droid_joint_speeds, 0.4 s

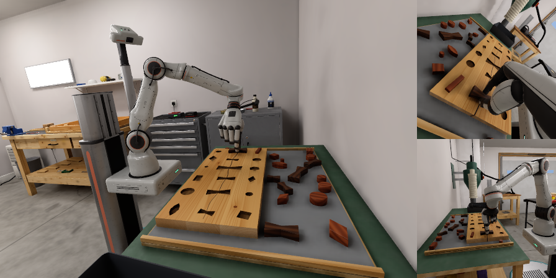R joints -26 16 102 -64 100 96, 544 88 62, 0 -2 -100, -1 -100 2, 3, tips 22 49 176, 23 82 178, 10 64 89, -15 61 79, -31 59 72. Torso joints 394. Base. Camera 727 -876 369, -31 92 -25, 95 29 -10

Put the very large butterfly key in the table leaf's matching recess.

[0.00, 0.00, 0.00, 0.00, 0.00, 0.00, 0.96, -0.004, -0.035, 0.007, -0.004, 0.029, 0.009, 0.000, 0.000, 0.000, 0.000, 0.000, 0.000, 0.000, 0.000, 0.000, 0.000, 0.000, 0.000, 0.000]
